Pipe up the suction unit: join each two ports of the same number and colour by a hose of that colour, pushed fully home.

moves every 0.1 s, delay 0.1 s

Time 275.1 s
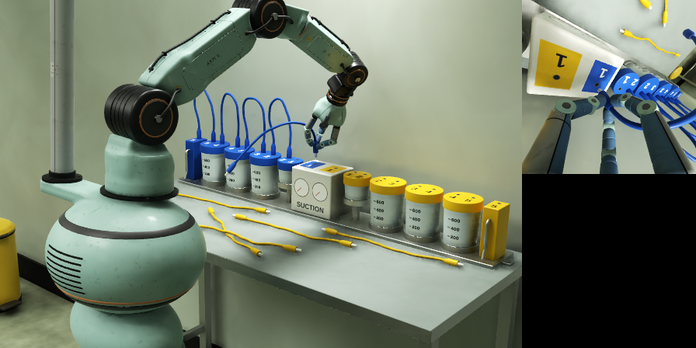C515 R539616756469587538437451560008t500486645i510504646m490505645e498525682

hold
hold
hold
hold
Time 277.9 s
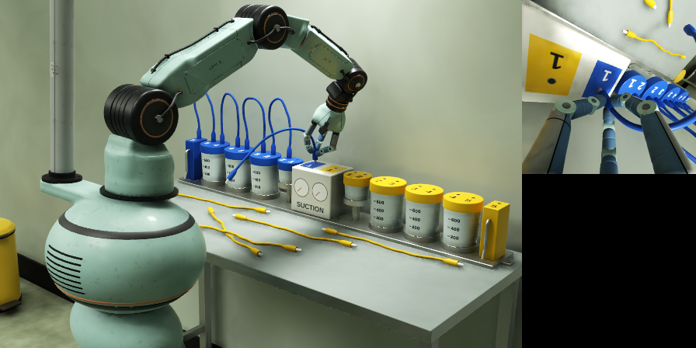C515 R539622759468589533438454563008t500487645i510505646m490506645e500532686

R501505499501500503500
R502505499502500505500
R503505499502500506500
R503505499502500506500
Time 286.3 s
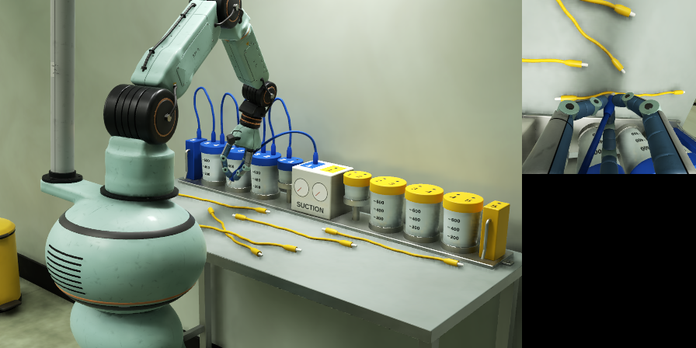C515 R481640756472596500450485585008t500490645i512507645m490506645e472521699

hold
hold
R508488500500499496500
R516475501500499492500
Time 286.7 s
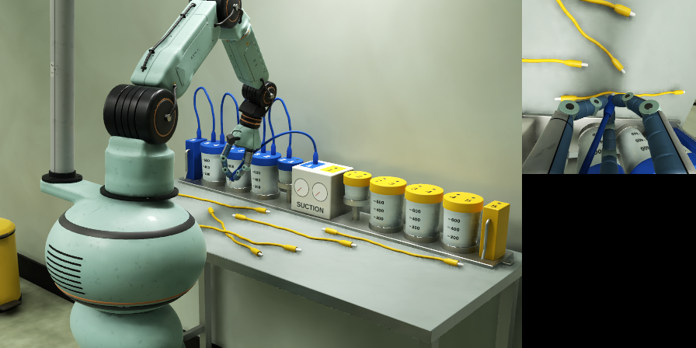C515 R483639756475597500449486585008t500490645i512507645m490506645e472519698

R523465501501499488500i460477457m540476457
R529461502501498485500
R535464503501497484500
R540470505501497483500
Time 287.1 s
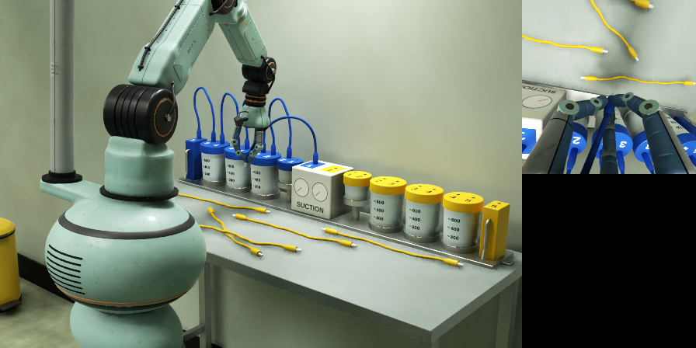C515 R496623757495600501445496583008t500490645i512507645m490506645e469511692

R544478507501498483500
R546485510501498484500
R545495518501498486500
R541504525501498489500
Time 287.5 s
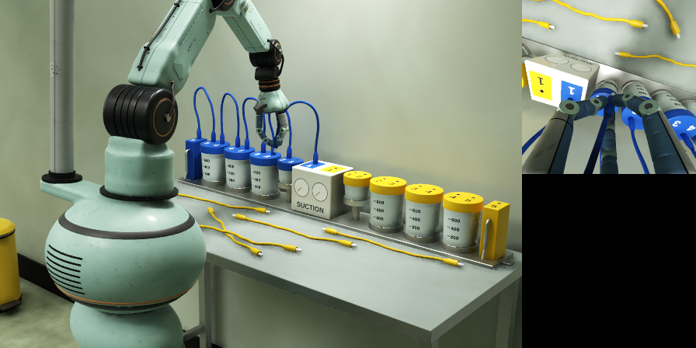C515 R516616762518598503443508581008t500490645i512507645m490506645e471512692

R531508523500499493500
R521508517500500495500
R511505509
R503502504t500533474i459477456
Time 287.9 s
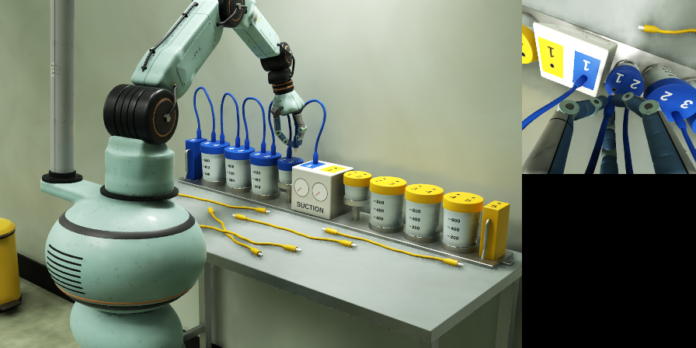C515 R526619769525597503443513581008t500490645i512507645m490506645e474521698

R500500501501499499500
hold
hold
hold
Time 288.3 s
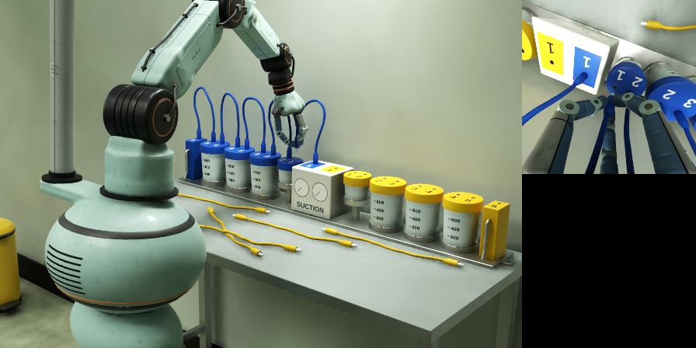C515 R526619769526597504442513581008t500490645i512507645m490506645e474520698

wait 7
R500501499500500501500
R500503498
R500505497501501502500
R499506496501501503500
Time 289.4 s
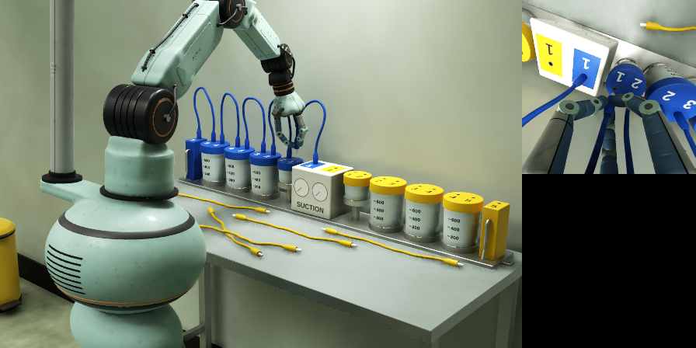C515 R526620769524597504443511581008t500490645i512507645m490506645e475520697

R499506496501500503500
R500507500
R502507503
R502506504
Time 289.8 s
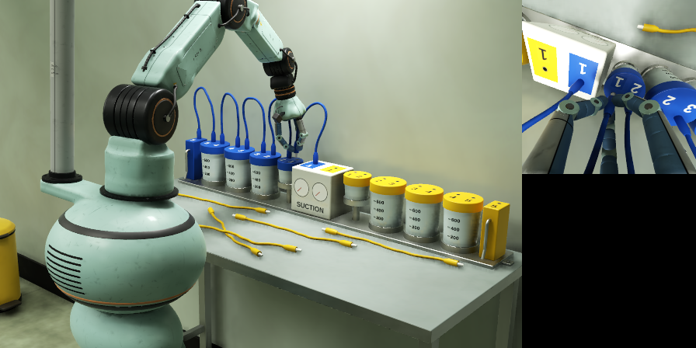C515 R526623768522597505442509581008t500490645i512507645m490506645e476522698

R503505504
R502505503
R502505503
hold
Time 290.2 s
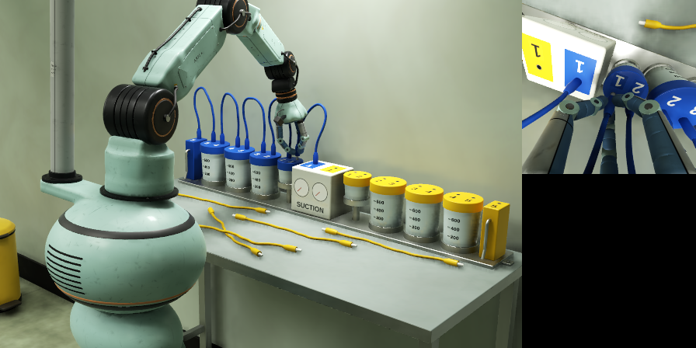C515 R527625770522597505442509581008t500490645i512507645m490506645e477524699

hold
R501503500t500532475i459478455
R500504499
R500505499
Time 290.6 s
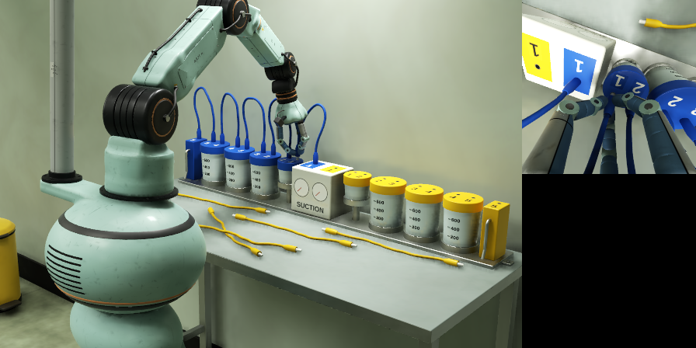C515 R527626770522597505442509581008t500490645i511507645m489506645e477524699

R500505499
Ri459478455m540476456
hold
hold
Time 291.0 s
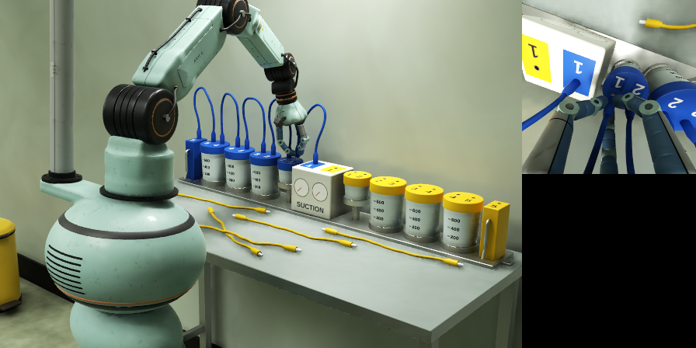C515 R527626770522597505442509581008t500490645i511507645m489506645e477524699

R501505500t500534473i460476457m541477456
R501508500
R501511500
R501510500
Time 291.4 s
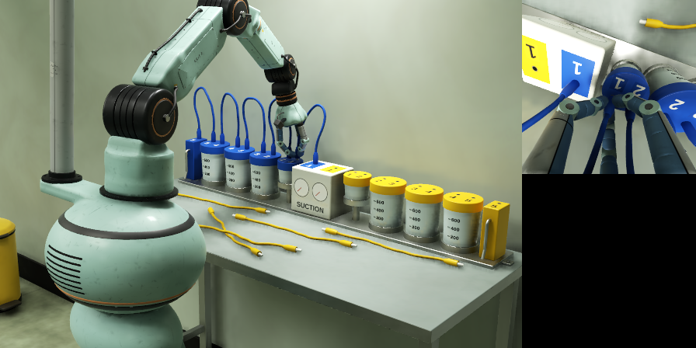C515 R527627770522597505442509581008t500490645i511507645m489506645e477525699

R502513500
R502514500
R502515500
R502516500
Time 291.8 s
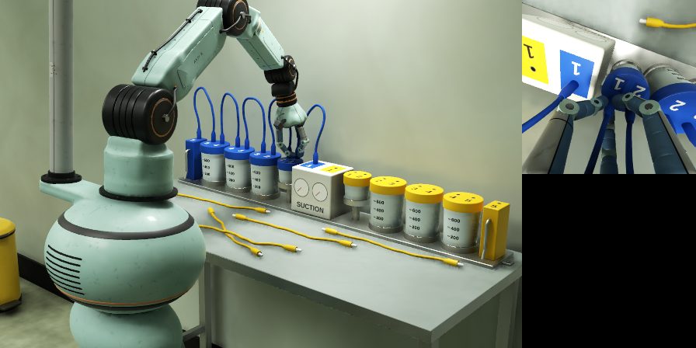C515 R527628770522597505442509581007t500491644i511507645m489506645e477526700

R502514500
R502515500
R501516499
R501517499
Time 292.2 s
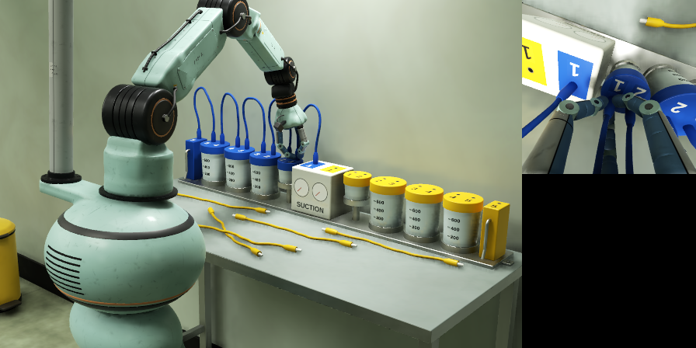C515 R527629770522597506442508581007t500491644i511507645m489506645e477526700

hold
R502518500
hold
hold
R502507500t500519488i476486482m525486482
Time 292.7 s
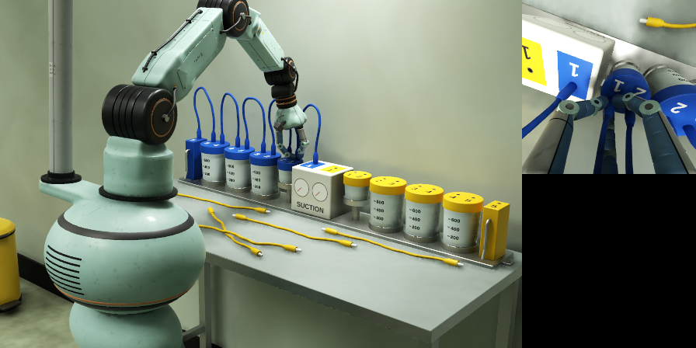C515 R527629770522597506442508581007t500491644i511507645m489506645e477526700

R502499500t500501500i499500500m501500500
R501498500t500498500i501501500m499501500
R501498500t500496500i503501500m497501500
R500495500500503499500t500488500i508504500m491504500
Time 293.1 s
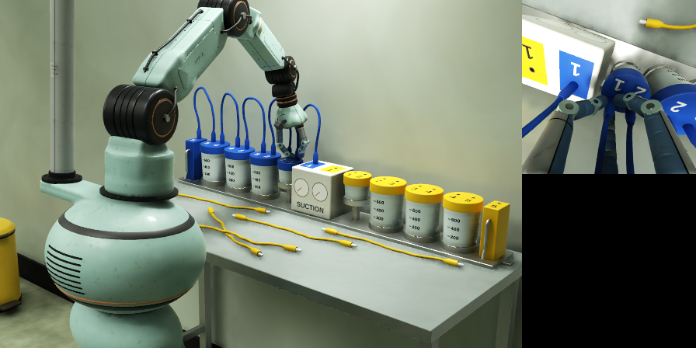C515 R527628770522598505442509581013t500488645i514509646m487508646e477525699

R499490500500506499500t500478501i518509500m482510500
R497484500500508500500t500482501m485509500
R495478500500511500500t500489501i509505501m491506501
R495467500500514500500
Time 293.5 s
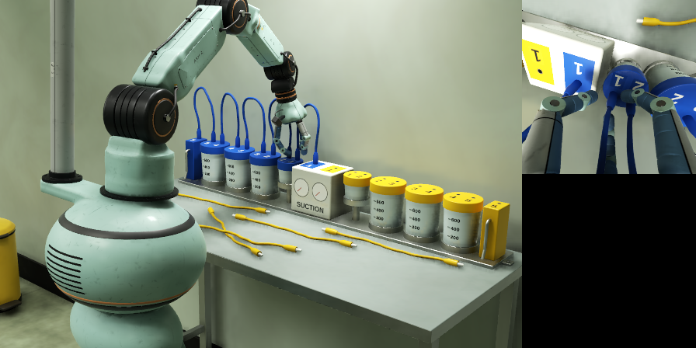C515 R527622770523597503451509587049t500468646i529517646m472516646e475522698

R495459500499515500500i499499500
R497452500499510500500i499499500
R498450500500505500500
R498448500
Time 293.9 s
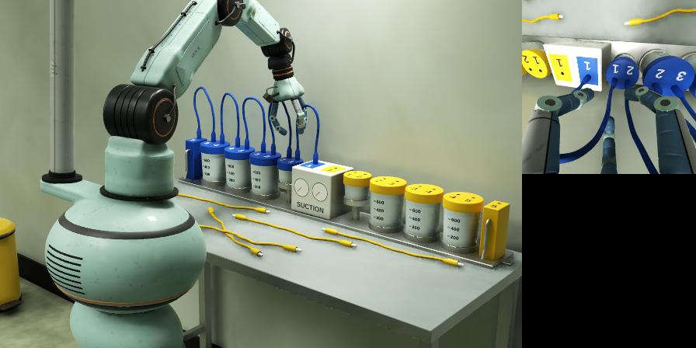C515 R525603770523597499466509594051t500467646i529517647m471517647e472516695

R496449497
R487459486
R477473473
R470491466499498501500
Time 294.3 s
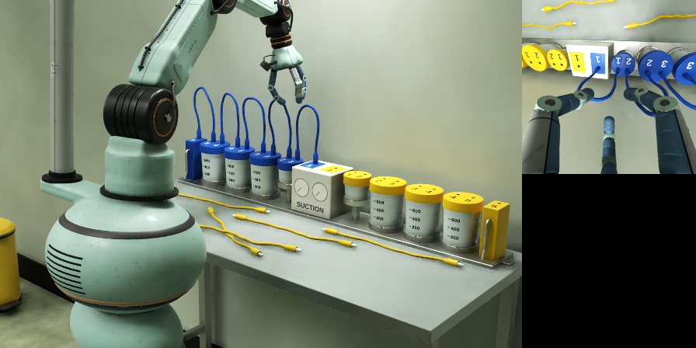C515 R521584765523597499467509594051t500467646i529517647m471517647e467505687

R470509467498496502500
R478530480498491503500
R487546493498488504500
R491555498497486505500
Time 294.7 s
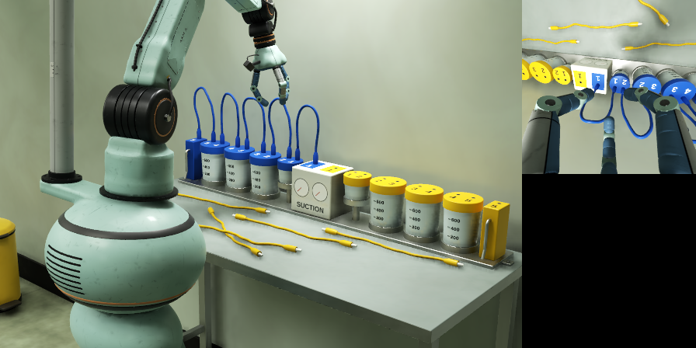C515 R510591754521598500458509590051t500467646i529517647m471517647e463500682

R492552499497486506500
R491552498497486506500
R491553498498485505500
R492553499498485504500
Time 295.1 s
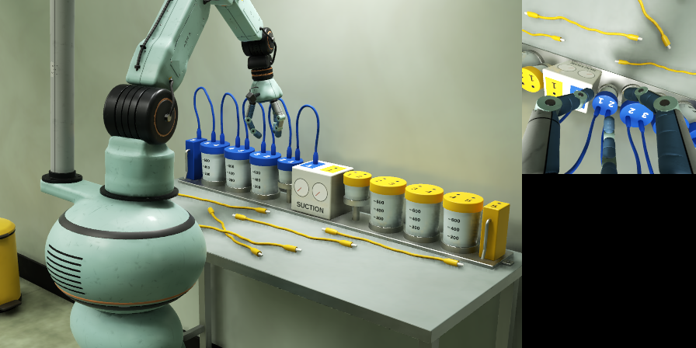C515 R506614754513599498439509579051t500467646i529517647m471517647e467507689

R491554499498486505500
R491552499498486505500
R492550498498486505500
R494541498499489504500
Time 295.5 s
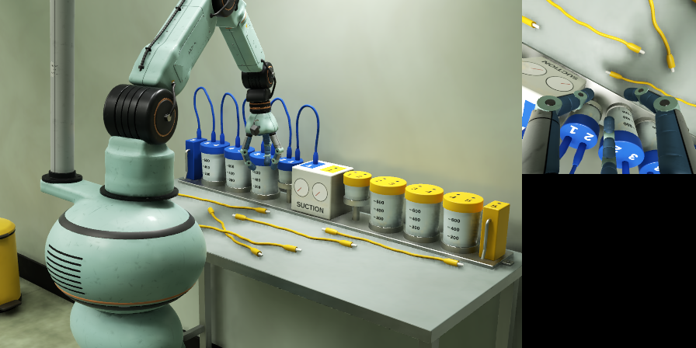C515 R502637754506600497423507563051t500467646i529517647m471517647e471518697

R496528499499493502500
R498514500500496501500
R499506500
hold
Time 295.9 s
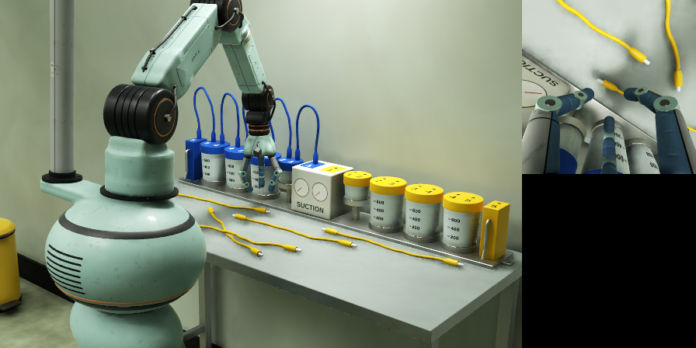C515 R500648753503600497417505555051t500467646i529517647m471517647e473523700

hold
hold
Ri488493500m512492500
hold
hold
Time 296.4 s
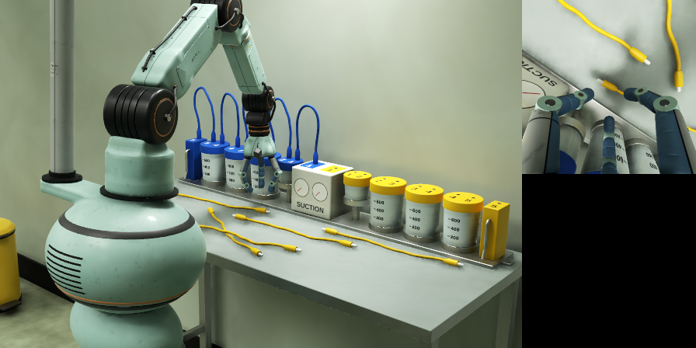C515 R500648753503600497417504556044t500467646i524514647m476514647e473523700

hold
Ri498499500
hold
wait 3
R499507500
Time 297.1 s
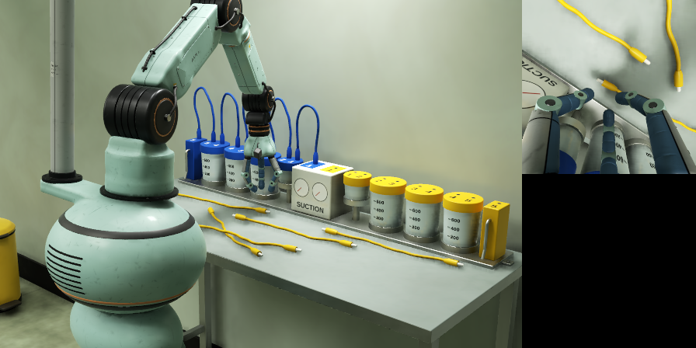C515 R500648753503600497417504556032t500467646i517510647m483509647e473523700

R499514500500499500500
R499519501
R498522501
R498524500501499500500
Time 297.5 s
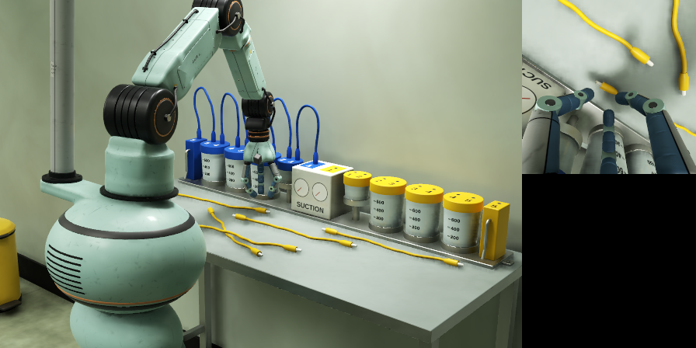C515 R500655753503600497416504555032t500467646i517510647m483509647e474528703

R499523500
R500518500
R500513500
R500507500
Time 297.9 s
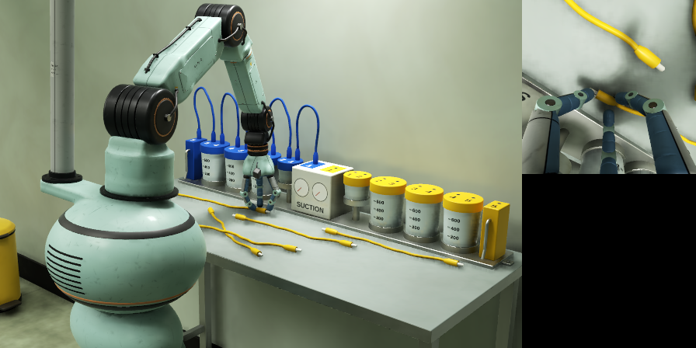C515 R499663754503600498416504554032t500466646i517510647m483509647e475533705

hold
R499503500
hold
hold
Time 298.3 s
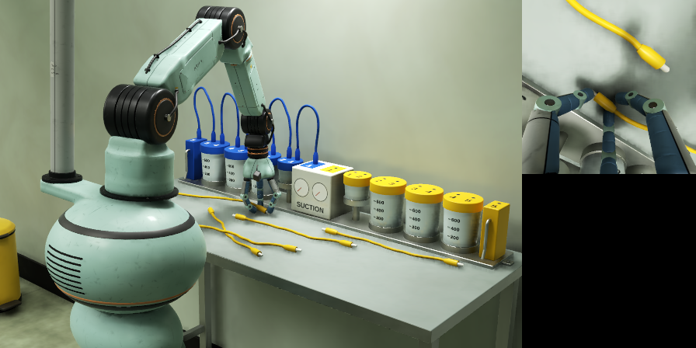C515 R500664754504600498416505554032t500466646i517510647m483509647e475534706

hold
hold
Ri495497500m505497500
hold
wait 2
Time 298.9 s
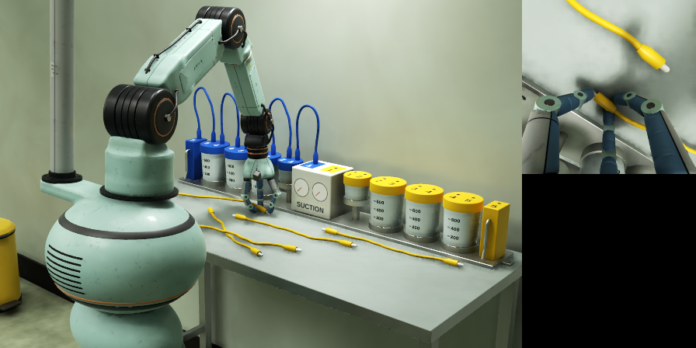C515 R500664754504600497416505554027t500466646i513508647m487507647e475534706

hold
Rm502500500
Rm503500499
hold
Rm503499498
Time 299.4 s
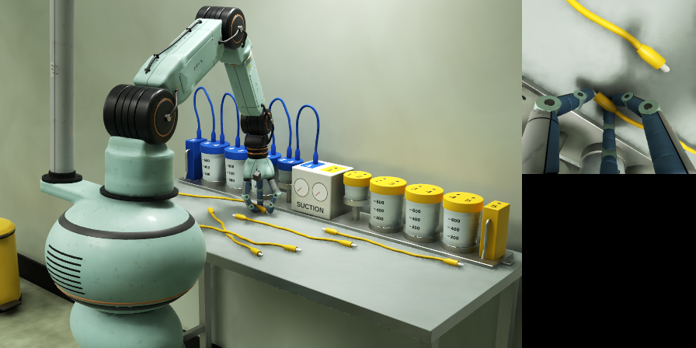C515 R500664754504600497416505554025t500466646i513507647m488507647e475534706

Ri498499499
Rm503499498
Ri497499498m502499498
R499502500499500500500i496499498
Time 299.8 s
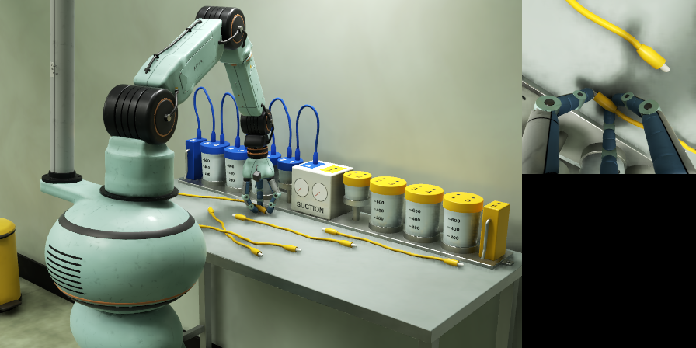C515 R500664754504600497416505554025t500466646i512507647m489507646e475534706

R498501500496500494500i496499498m501499499
R497500501492500488500
R496499502488500482500i500500501m500500501
R496498503486499478500i501500501m500501502
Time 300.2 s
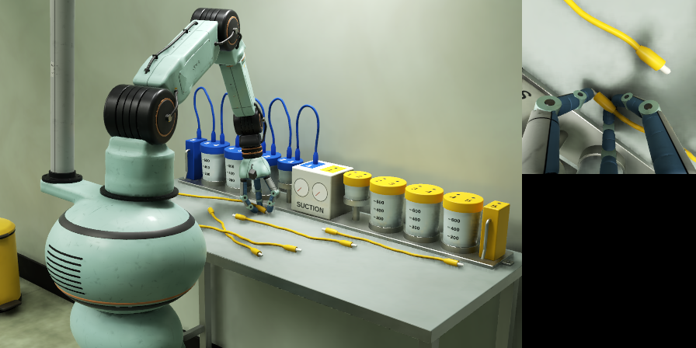C515 R499664754520597486418524553025t500466646i511507646m488507646e469536710

R496499504485499475500i501500501m501501502
R497500504484500473500
R497501503484500474500i499500500m502500500
R497501502487500477500i498500499m501500499
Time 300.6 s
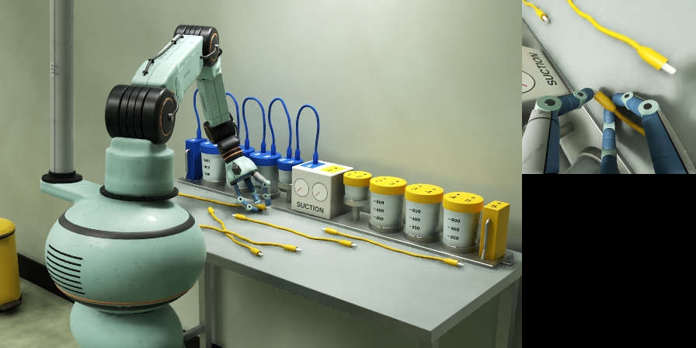C515 R498663754553577465435563542025t500466646i513507647m488507648e456550718

R498500501493500487500i497499498m501499498
Rm501499497
R500500500499499499500m500500499
R500501500m499500500
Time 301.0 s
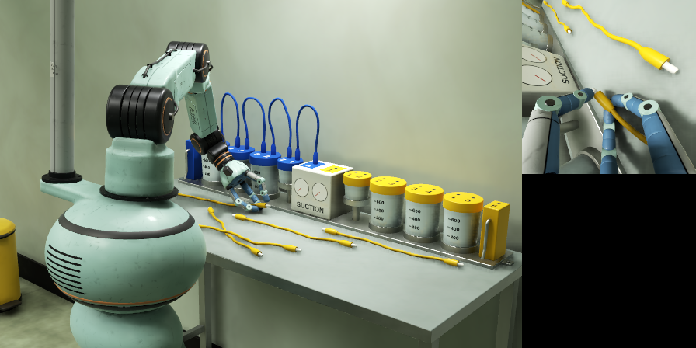C515 R498663754561568460443573537023t500466646i511506646m489506646e453557720

R500501500500500500500i501500500m498500501
Ri501501501m499500501
hold
Rm501500500
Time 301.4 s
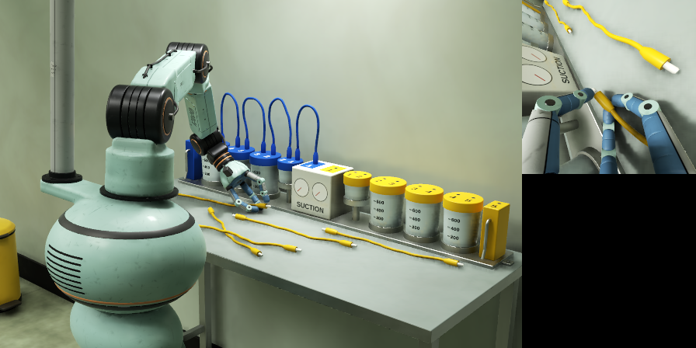C515 R498663754562568460443573537025t500466646i512507647m487507647e453557720

hold
Ri500499500
hold
R499499500504500495500t500512500i501500500m499501500
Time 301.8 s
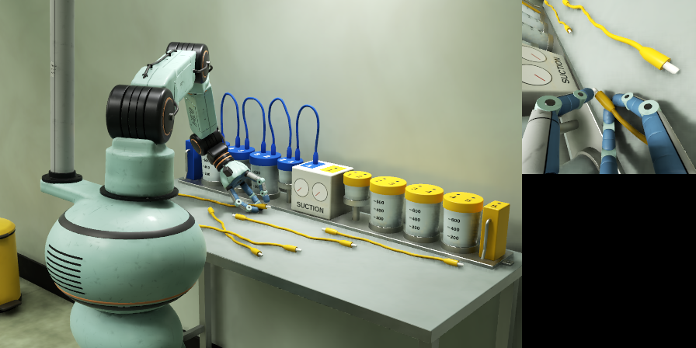C515 R498663754561568460443573537025t500466646i512507647m488507647e453557720

R499499500511501487500
R498498500517501483500t500512500
R498498499520500485500t500502499i498499498m502499498
R499497498521500487500t500508496i487493492m513492492
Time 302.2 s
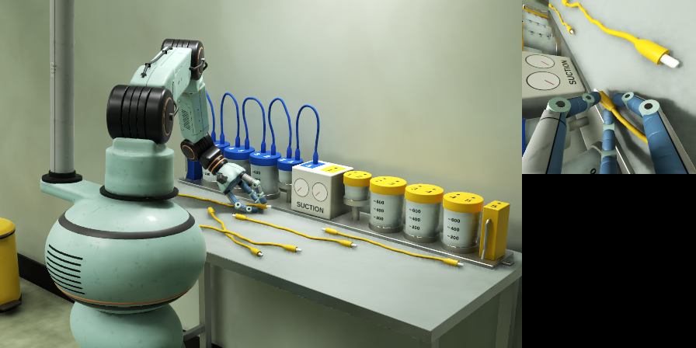C515 R498662755575561474459574554018t500479646i513507647m487507647e449553720

R499495498521500487500t500505500i501501500m499500500
R499495499517500489500t500501500i498499499m502500499
R499498500508500495500t500509496i486493492m514494492
Rt500517490i473485480m526486481
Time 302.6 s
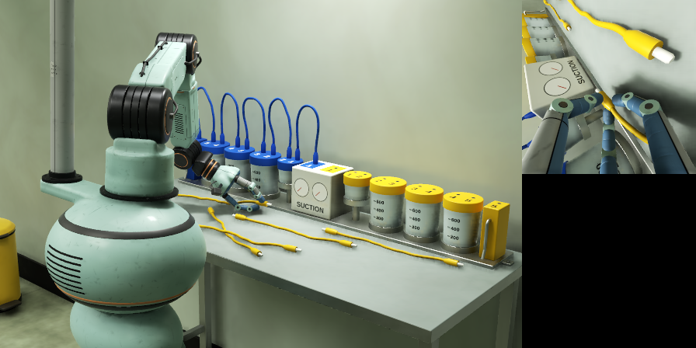C515 R498660755584554487469565570013t500482645i511506645m489506645e446551720

Rt500521488i470484476m529484477
Rm527486478
hold
R500499499m527487479
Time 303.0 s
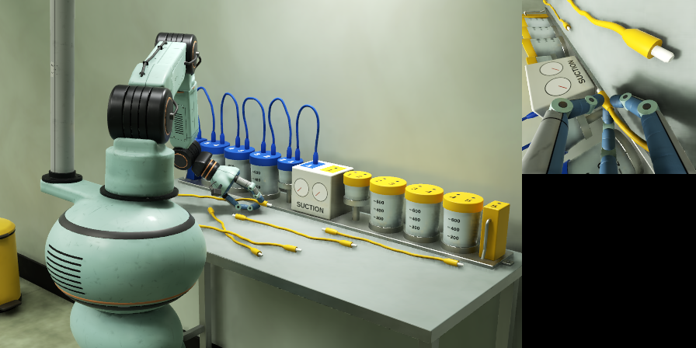C515 R498660755584554487469565570009t500484644i510504645m491504644e446551720

R500497500
R500495500i472486477
R500492500
R500489500
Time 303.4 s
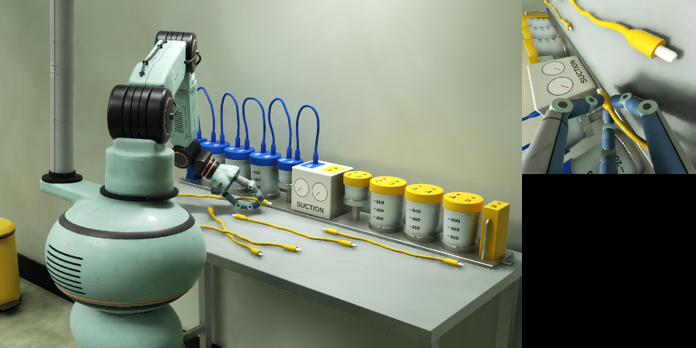C515 R498658754583554487469565570009t500484644i510504645m491505644e446549720

R500487500
R500490500
R500495500
hold
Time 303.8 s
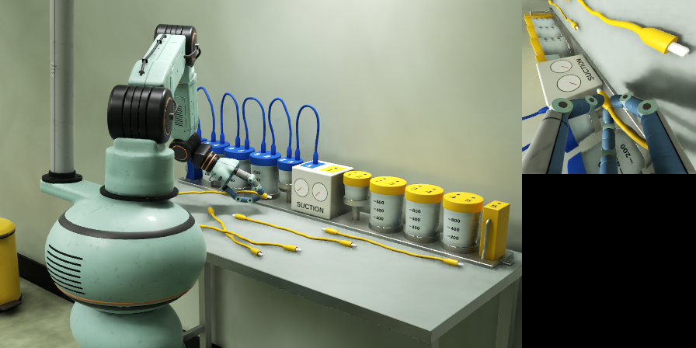C515 R498654754583554487469565570009t500484644i510504645m491505644e446545719

hold
R501508501489500506500i471487477m527488479
R501517501478500513500
R501519502475501516500
R501514502476500516500
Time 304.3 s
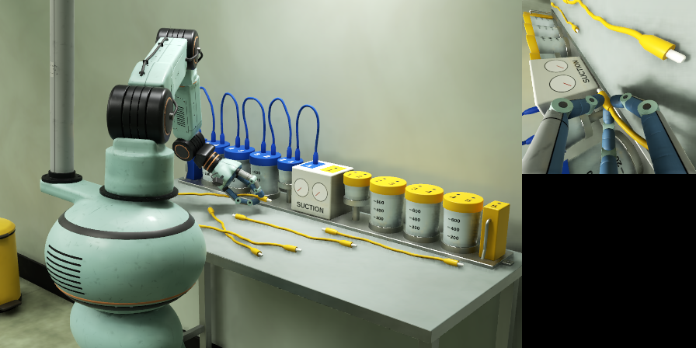C515 R498659754576560475461573555009t500484644i510505645m491505644e449552720

R501510501480500514500
R501506501486500510500
R501503500492500505500
R500501500
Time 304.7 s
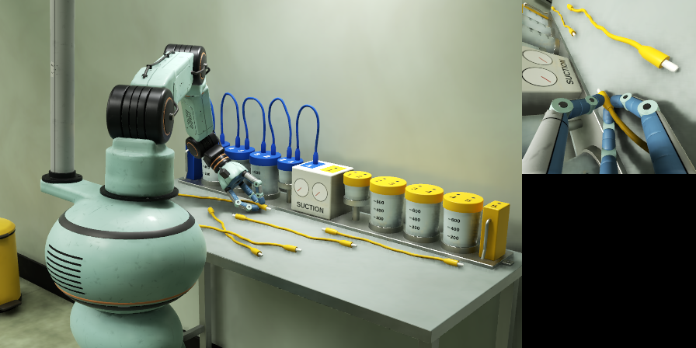C515 R498663754564564458447577536009t500484644i510505645m491505644e452560721

hold
hold
Rt500501498i487495492m511496492
Rt500489498i507504499m493504499
